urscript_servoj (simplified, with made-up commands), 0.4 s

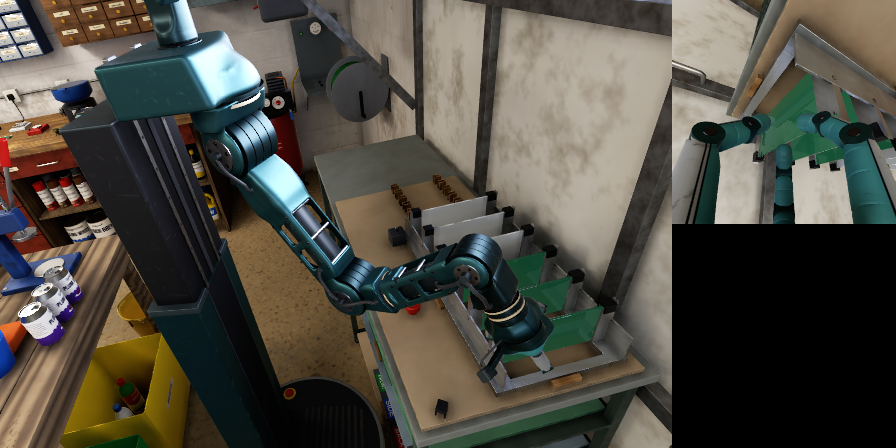R joints 31 30 100 -1 -94 -125, 555 -200 150, 39 36 -85, -29 92 26, 33, tips 0 -25 152, 21 12 152, -21 12 152. Torso joints 708. Base. Camera 307 -666 766, -10 82 -57, 99 3 -14
servoj([0.5375, 0.5238, 1.7399, -0.0258, -1.6472, -2.1807])
rq_move(199)
set_thumb([0.000, -0.025, 0.152])
set_index([0.021, 0.012, 0.152])
set_middle([-0.021, 0.012, 0.152])
set_torso([0.708])
set_base([0.000, 0.000, 0.0000])

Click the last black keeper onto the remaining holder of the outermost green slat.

servoj([0.7703, 0.3879, 1.8058, 0.2541, -1.6321, -2.5378])
rq_move(198)
set_thumb([0.000, -0.024, 0.152])
set_index([0.021, 0.013, 0.152])
set_middle([-0.022, 0.012, 0.153])
set_base([0.000, 0.000, 0.0001])
